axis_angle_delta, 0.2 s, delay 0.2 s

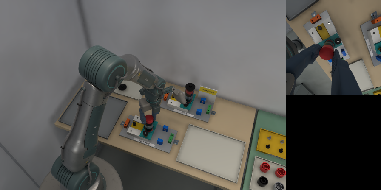R 473 -45 137, 0 0 -100, 83 -56 -1, 38. Base. Camera -148 -421 1261, 50 35 -79, 55 -84 -2

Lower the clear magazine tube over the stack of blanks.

position: 0.0 -0.1 0.0; rotation: 0.92 0.38 -0.02 0.5; gripper: 5.3
base: 0.0 0.0 0.0
